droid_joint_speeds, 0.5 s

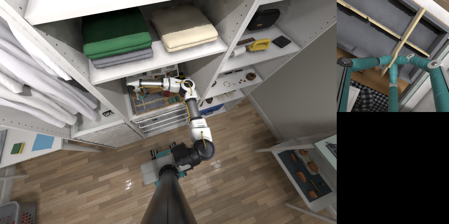R joints 89 15 -85 88 90 -94 -18, 601 39 144, -2 2 -100, -1 100 2, 0, tips 0 -7 198, 3 4 199, -4 4 198. Torso joints 419. Base. Camera 42 -23 1028, 37 -13 -92, -33 -95 0

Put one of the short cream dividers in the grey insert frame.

[0.01, 0.00, -0.05, 0.01, 0.01, 0.04, 0.01, 0.84, 0.000, 0.000, 0.000, 0.000, 0.000, 0.000, 0.000, 0.000, 0.000, -0.004, 0.000, 0.000, 0.000]
